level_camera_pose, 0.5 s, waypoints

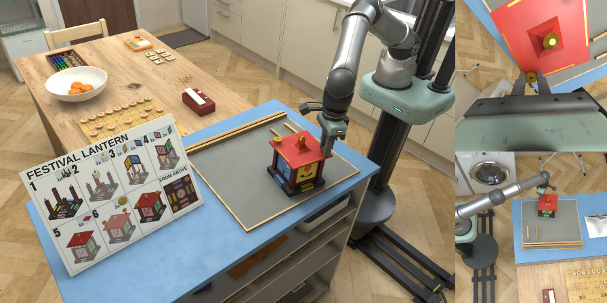R 302 698 839, 0 100 0, -12 0 99, 23. Base. Camera 858, 0 65 76, 100 -1 0
R575674460500600500488500599023 B500500500

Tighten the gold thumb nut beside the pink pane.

R575675460500600500586500552000 B500501500
